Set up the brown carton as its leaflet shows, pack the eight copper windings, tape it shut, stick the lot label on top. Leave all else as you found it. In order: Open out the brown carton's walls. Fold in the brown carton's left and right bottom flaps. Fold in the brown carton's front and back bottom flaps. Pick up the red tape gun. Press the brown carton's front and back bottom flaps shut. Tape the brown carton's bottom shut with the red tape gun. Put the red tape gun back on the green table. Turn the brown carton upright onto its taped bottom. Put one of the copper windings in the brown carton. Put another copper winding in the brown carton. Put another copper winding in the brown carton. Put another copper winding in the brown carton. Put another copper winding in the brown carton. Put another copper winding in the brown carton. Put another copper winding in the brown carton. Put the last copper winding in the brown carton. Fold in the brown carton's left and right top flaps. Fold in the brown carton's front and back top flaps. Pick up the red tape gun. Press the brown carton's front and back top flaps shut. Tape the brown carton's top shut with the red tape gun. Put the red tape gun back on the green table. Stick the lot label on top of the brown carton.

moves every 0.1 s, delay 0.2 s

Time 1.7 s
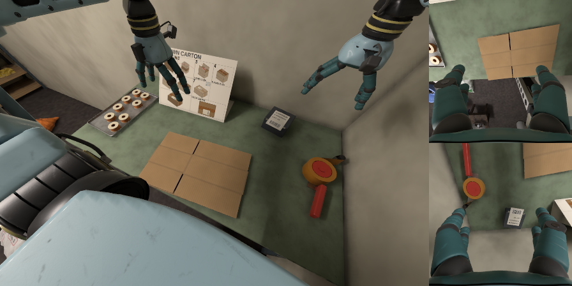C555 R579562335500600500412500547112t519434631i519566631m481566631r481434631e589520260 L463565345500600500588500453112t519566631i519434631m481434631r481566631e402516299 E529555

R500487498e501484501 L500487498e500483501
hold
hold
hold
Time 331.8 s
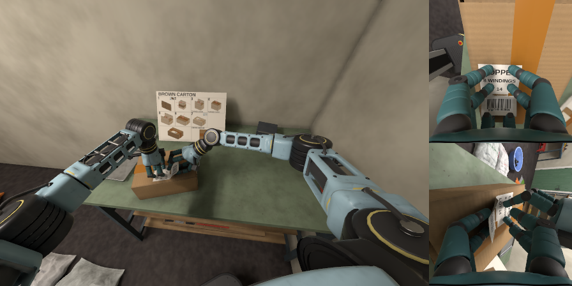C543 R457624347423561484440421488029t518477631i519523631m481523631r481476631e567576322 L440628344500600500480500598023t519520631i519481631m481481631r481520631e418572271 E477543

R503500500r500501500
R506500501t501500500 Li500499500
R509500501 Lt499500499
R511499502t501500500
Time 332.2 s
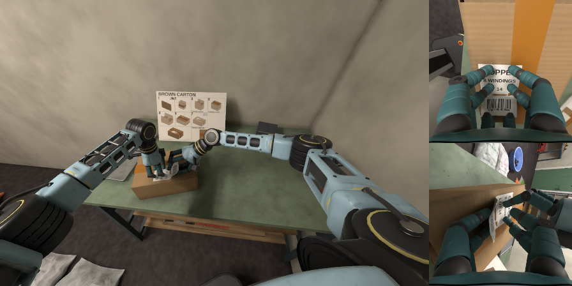C543 R457624347423561484440421488029t518477631i519523631m481523631r481476632e567576322 L440628344500600500480500598023t519520631i519481631m481481631r481520631e418572271 E477543

R513499502
R515498502r500500499
R519497503r500499499 Lt501501500i500501500m500501500r500499500
R521495504t500499499 Lt501497500i500506499m500506499r500494499
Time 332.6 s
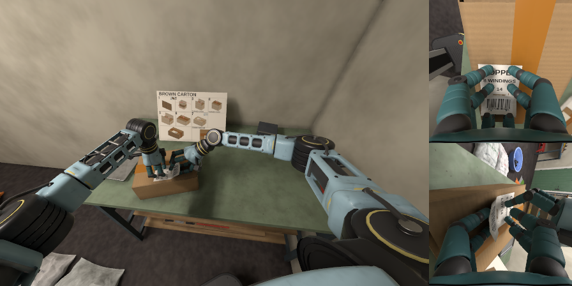C543 R460625347422561484440421488029t519478631i519523631m481523631r481478632e570576321 L441628344501600499480501598023t518519630i519481631m481481631r481520631e419572271 E477543

R522494505t500499499 Lt501494499i500510497m500510497r500490497
R523492505r500500498 Lt500493498i500511496m500511496r500489496
R528486505500500498500 Lt500498500i500501500m500501500r500498500
R531480505 Lt500502501i500496502m500495502r500503502
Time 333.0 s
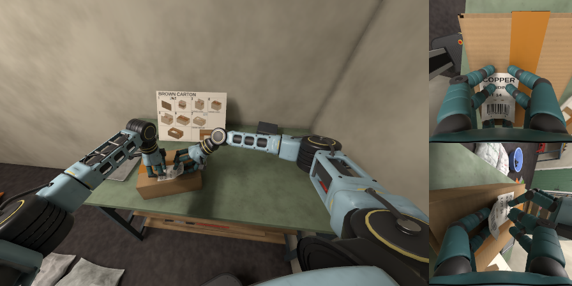C543 R465624348422561484440421488030t519477631i519523631m481523631r481476632e574576320 L441629344501600500480500598013t519516630i519487629m481488629r481513629e418572270 E477543

R526483505501500498500 Lt500507503i500490504m500488504r500510504
Lt500508503i500490503m500488504r500511504
Rr500499500 Lt500508502i500490502r500508502
Lt500507502i500491502m500492502r500507502
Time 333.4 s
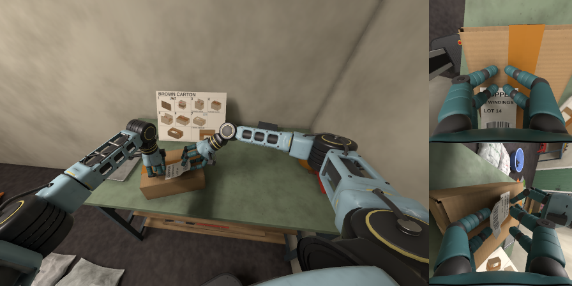C543 R473619350423562484439422488030t519477631i519523631m481523631r481477630e580573318 L440629344500600500480500598012t519515630i519487630m481486630r481514630e417573270 E477543

Rr500500501 Lt500507501i500492501r500506501
Lm500492501r500506501
Rr500500501 Li500494501
Lt500504501
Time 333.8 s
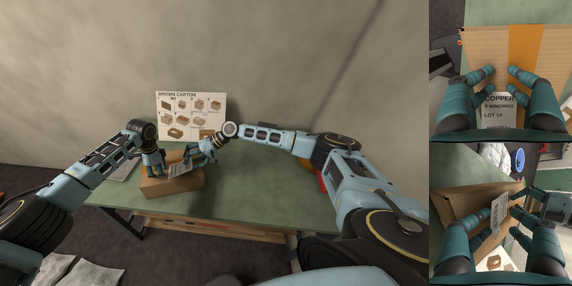C543 R474619350424563484439422487030t519477631i519523631m481523631r481477630e580573318 L440629344500600500480500598023t519520631i519480631m481482631r481519631e417572271 E477543

R498499500r500500501
Li500496502m500496502
Lt500502501
L498504498i500497502r500503501
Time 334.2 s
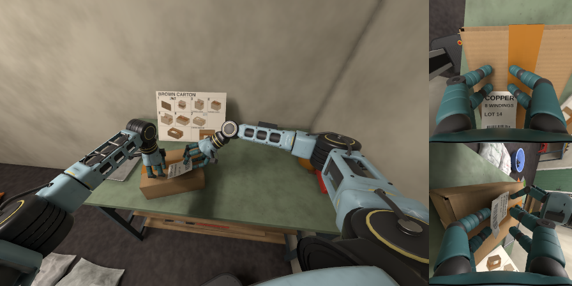C543 R474619350424563484439422487030t519477631i519523631m481523631r481477631e579573318 L440629344500600500480500598026t519521631i519479631m481479631r481520631e417572271 E477543

R499500499 Lt500501501
Lm500497501r500501501
Lt500500501i500498501r500500501
Rr500500499 L498502498m500498501r500499500
L498497498500499500500r500499500
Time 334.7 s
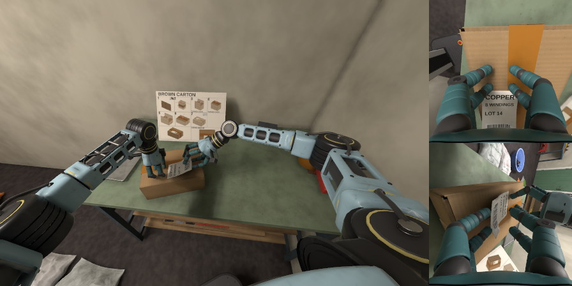C543 R473619350424563484439422487030t519477631i519523631m481523631r481477632e579573318 L440628344500600500480500598027t519522632i519479632m481479631r481522632e417572271 E477543

L498492498500498500500t500499500i500499501m500499501
L499486498500497500500r500498499
R499499498 L499484497t500498499i500502499m500502499
R497499497500500502500 L500485496i500503499m500503499
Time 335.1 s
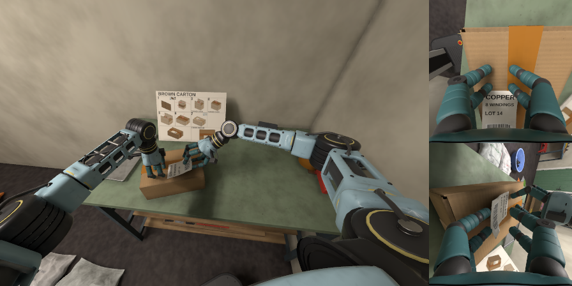C543 R473619350424563484439422487030t519477631i519523631m481523631r481477631e580573318 L440628344500600500479500598028t519521632i519478632m481478632r481522632e417572270 E477543

R496499497499499503500 L499488496r500499500
R494499498499498503500 L498490496
R494499498499498503500r500501500 L498491496
R494500498499498503500 L497491496
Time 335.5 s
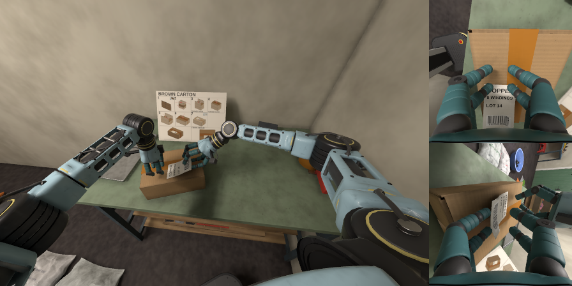C543 R473618350422561484440421487030t519477631i519523631m481523631r481477631e579573318 L440623343500600500478500597024t519519631i519480632m481480632r481520631e416570270 E477543

R494499497499498504500 L498490496
R494499497499498504500e495502501 L498490496
R494499497 L498492496
R493500497500499502500 L498495497
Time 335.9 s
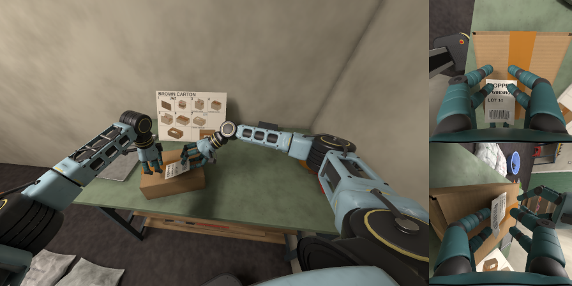C543 R471618349421558481443419487030t519477631i519523631m481523631r481477631e578575318 L440620342500600500478500597023t519519631i519480632m481480632r481520631e415569269 E477543

R492500497500498501500r500499501
R491501497 L500499498
R491501497500498500500
R491502497500498500500
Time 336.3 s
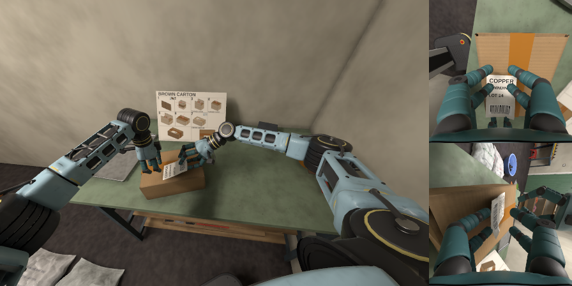C543 R469618349420556479446417486030t519477631i519523631m481523631r481477631e577575318 L439618342500600500478500597023t519519631i519480632m481480632r481520631e414569269 E477543

R493501497
hold
hold
hold
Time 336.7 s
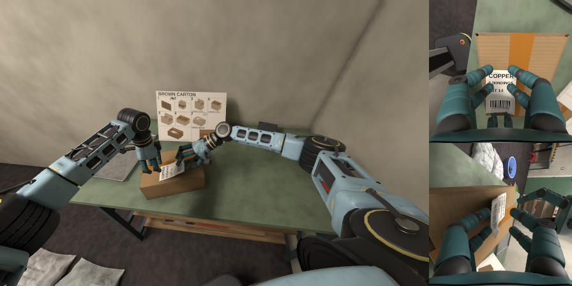C543 R466619348420556477446417485030t519477631i519523631m481523631r481477632e574576319 L439618342500600500478500597023t519519631i519480632m481480632r481520631e414569269 E477543

hold
Rr500501499
R500499498
hold
hold
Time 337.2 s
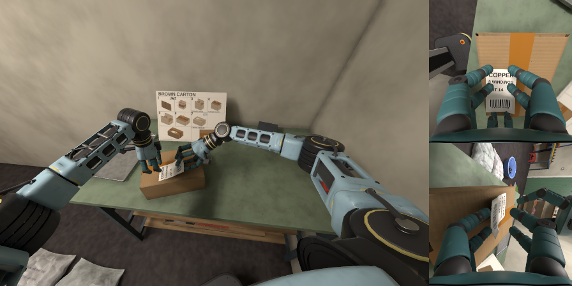C543 R466619348420556477446417485030t519477631i519523631m481523631r481477631e573576319 L439618342500600500478500597023t519519631i519480632m481480632r481520631e414569269 E477543

hold
R501503498501500498500 L504502500
R501506498501500497500r500499500 L509505501
R501508498502500496500 L513508501
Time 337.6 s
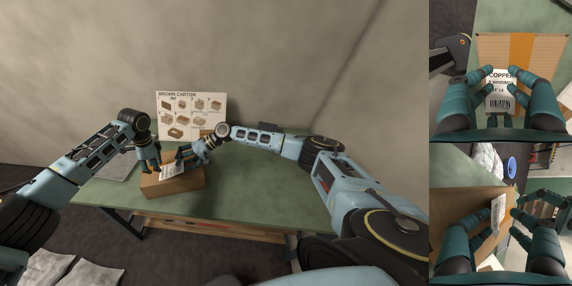C543 R466619348420556477446417485030t519477631i519523631m481523631r481478631e573576319 L440618342500600500478500597023t519519631i519480632m481480632r481520631e414569269 E477543

R500509498502500495500 L514508501
R500509498502500495500 L515508501
R500508498502500495500 L514509502
R500506498 L511513501
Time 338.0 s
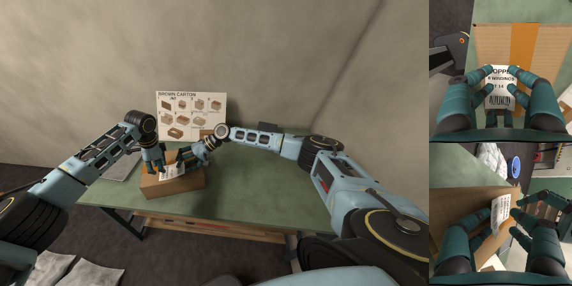C543 R466622348423560478442420484030t519477631i519523631m481523631r481477631e573576319 L443621343500600500478500597023t519519631i519480632m481480632r481520631e417570270 E477543

L507517500
L504517499
L502514498
L500511498
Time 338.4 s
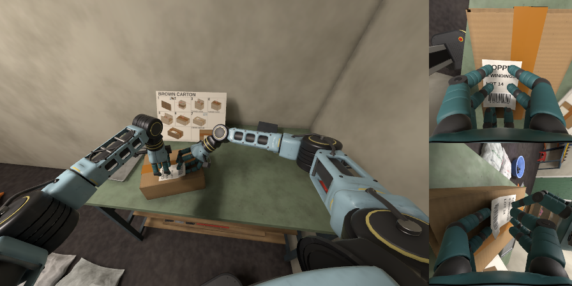C543 R466624347425563479440422483030t519477631i519523631m481523631r481477631e572575320 L447626344500600500478500597023t519519631i519480632m481480632r481520631e421572271 E477543

Rr500500501 L499509498
L499507498
hold
L499506499
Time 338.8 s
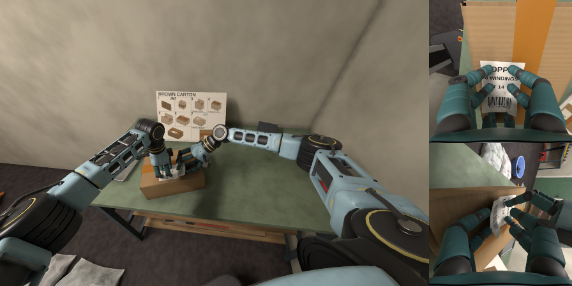C543 R466624348425563479440422482030t519477631i519523631m481523631r481477631e572576320 L447628344500600500478500597023t519520631i519481631m481480631r481520631e421573272 E477543

hold
hold
hold
hold
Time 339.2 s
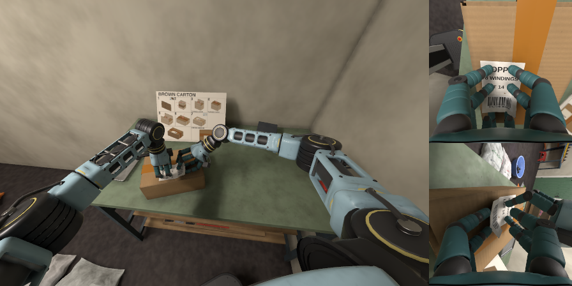C543 R466624348425563479440422482030t519477631i519523631m481523631r481477632e572576321 L447629344500600500478500597023t519520631i519481631m481480631r481520631e421573272 E477543

R500500499r500501499
R502500500
R503500500
R505499500
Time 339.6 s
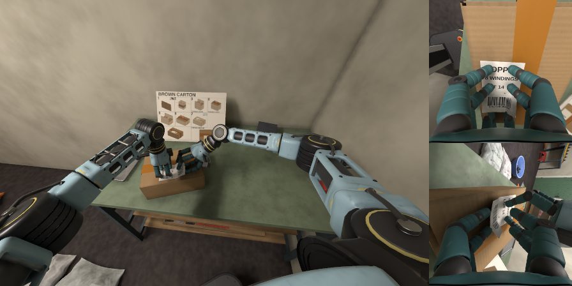C543 R466624348425563479440422482030t519477631i519523631m481523631r481477631e572576321 L447628344500600500478500597023t519520631i519480631m481480631r481520631e421573272 E477543

R506499501
R506499501 Lr500499500
R506499501
hold
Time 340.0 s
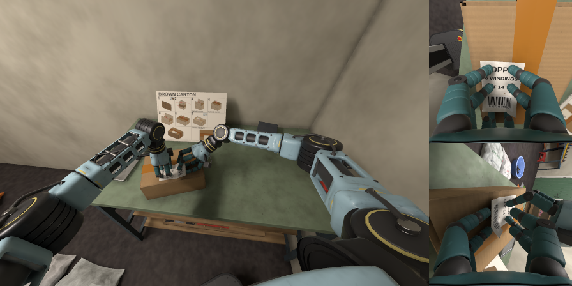C543 R467624348425562479440422482030t519477631i519523631m481523631r481478631e573576320 L448628344500600500478500597023t519520631i519480631m481480631r481520631e422573272 E477543

hold
Rr500499500 Lt500500499
hold
hold
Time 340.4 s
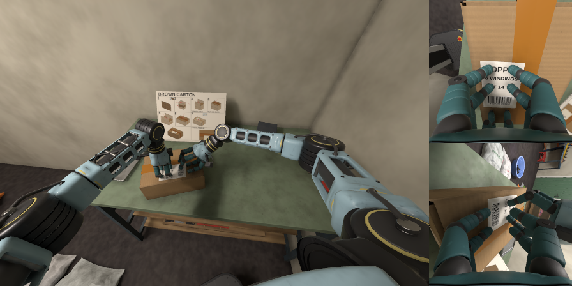C543 R468624348425563479440422482030t519477631i519523631m481523631r481478631e573576320 L447629344500600500478500597023t519520631i519481631m481480631r481520631e421573272 E477543

hold
Lt500500501
R499501500
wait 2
R499500500
Li500499500
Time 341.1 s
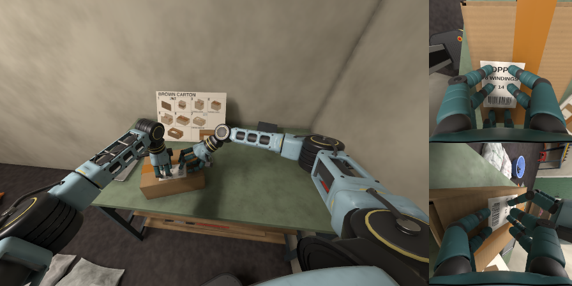C543 R468624349425563479440422483030t519477631i519523631m481523631r481477631e573576320 L447629344500600500478500597023t519520631i519481631m481480631r481520631e421573272 E477543

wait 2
R510494502500501500500 L499503499
R520489505500503500500 L499500499
R529484508500504500500 L499496499
R532482508500504500500 L501494499m500501500
R535478507500502499500e524485493 L509494500i500501500
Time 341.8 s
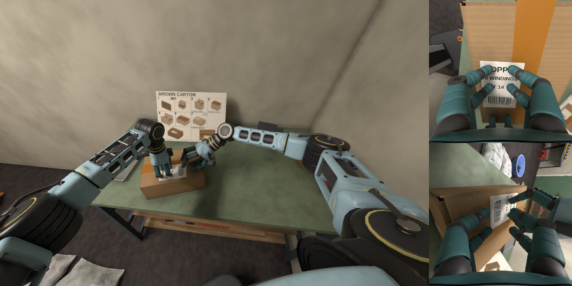C543 R473622350425563481439422484030t519477631i519523631m481523631r481477631e578574318 L447628344500600500478500597023t519519631i519480631m481480631r481519631e421573272 E477543

R538475506500501497500 L518496501r500501500e514493507
R539471507500500496500 L524498503
R540471507501500496500 L527499504
R540470508501499496500 L528499505
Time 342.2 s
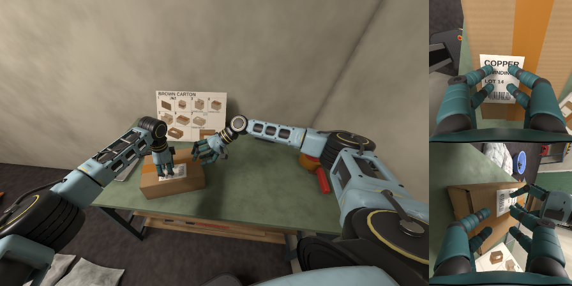C543 R486614353426565483437424485030t519477631i519523631m481523631r481477631e587568315 L452627345500600500478500597023t519519631i519481631m481481631r481519631e424571273 E477543

R539471508501499496500 L526500504
R533469507501499495500 L518502502
R527469505501500494500 L509505500
R522468503501500493500 L502507499
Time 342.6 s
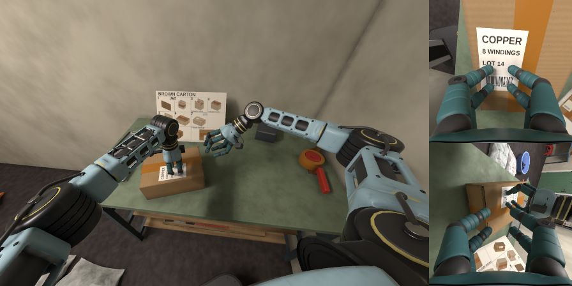C543 R499604356429568484434427484030t519477631i519523631m481523631r481477631e593564312 L460627347500600500478500597023t519519631i519481631m481481631r481520631e432570275 E477543

R519471503501500493500 L500507499
R513479502 L499506498
R506489501500499497500
Li500499500
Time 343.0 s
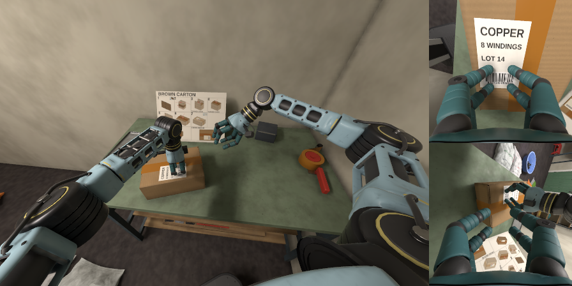C543 R506595358434573485429432483030t519477631i519523631m481523631r481477631e596560311 L461628348500600500478500597023t519519631i519481631m481481631r481520631e433570276 E477543

R499499500 Lm500499500
Lr500499500
Lm500499501
Li500499501
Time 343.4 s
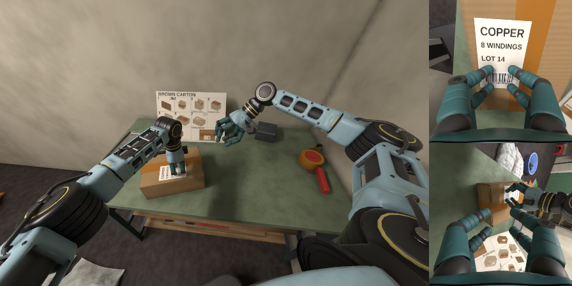C543 R507594358435574484428433483030t519477631i519523631m481523631r481477631e595560312 L461628348500600500478500597023t519519631i519481631m481481631r481520631e433570276 E477543

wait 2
L496482498500496499500t500511500i500488501m500489501r500510501
L491461497502492498500t500513500i500486501m500487501r500512501
L480451495504482495500t500511500i500488500r500510500
L472457491506474493500t500503500i500496500m500496500r500504500
L465468489507467491500t500499500i500501499m500500499
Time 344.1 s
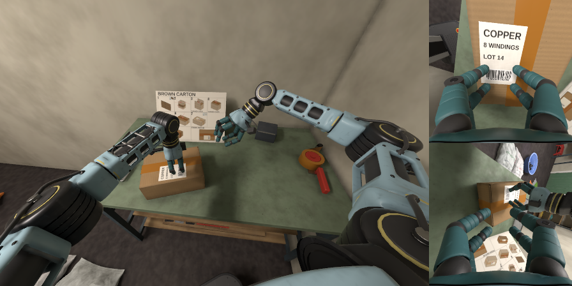C543 R507594358435574484428433483030t519477631i519523631m481523631r481477631e595560310 L459619347502600502470498595045t519531631i519470632m481471632r481529632e427568274 E477543

L463476489507465491500t500498500
L462480490507464491500e459506478
L463481490507464491500i500501500e461504476
L463481490507465491500
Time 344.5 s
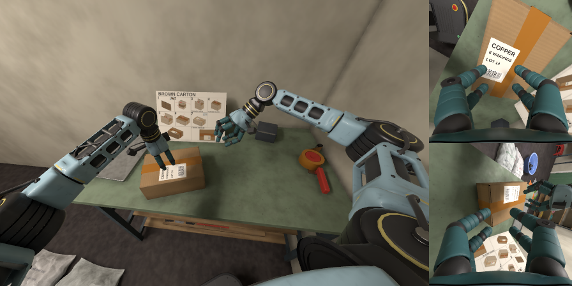C543 R507594358435574484428433483030t519477631i519523631m481523631r481477631e596560311 L448610344509599513436495576043t519530631i519471631m481471631r481530632e412570268 E477543

L463481489507465491500
L463481489507465491500
L464481490508465491500
L464482491508465491500
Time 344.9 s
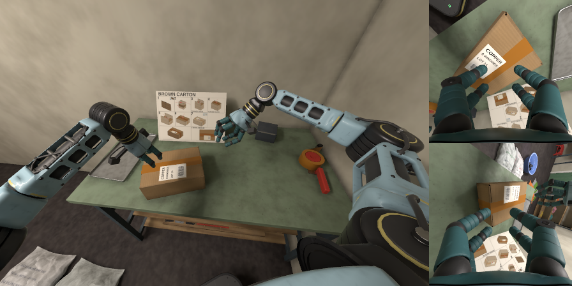C543 R507594358435574484428433483030t519477631i519523631m481523631r481477631e596560311 L436604341510596526410498543043t519530631i519471631m481471631r481529632e400571259 E477543

L464482491507465491500
L464482490507464491500
L466482491507466492500
L476487493505476494500
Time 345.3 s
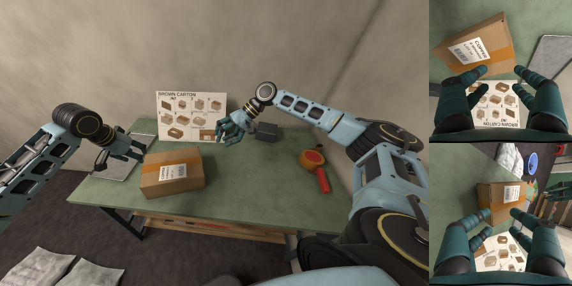C543 R507594358435574484428433483030t519477631i519523631m481523631r481477631e596560311 L424597339507592538400506504043t519530631i519471631m481471631r481529632e393573251 E477543

hold
hold
hold
hold
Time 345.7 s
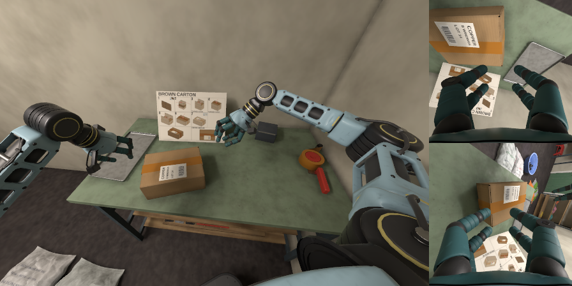C543 R507594358435574484428433483030t519477631i519523631m481523631r481477631e596560311 L418594338503590544402512483043t519530631i519471631m481471631r481529632e390573247 E477543

hold
hold
hold
hold
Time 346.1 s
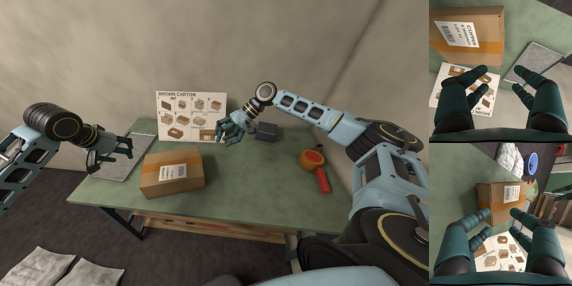C543 R507594358435574484428433483030t519477631i519523631m481523631r481477631e596560311 L418594338503590543402511483043t519530631i519471631m481471631r481529632e390573247 E477543

hold
hold
hold
hold
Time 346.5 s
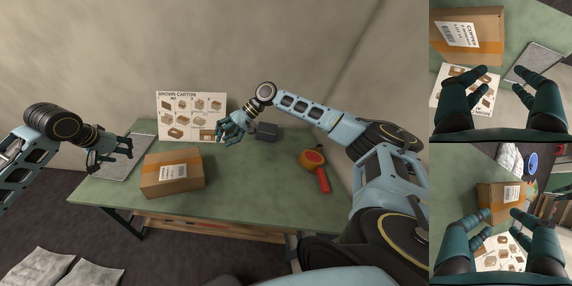C543 R507594358435574484428433483030t519477631i519523631m481523631r481477631e596560311 L418594338503590543402511483043t519530631i519471631m481471631r481529632e390573247 E477543

done
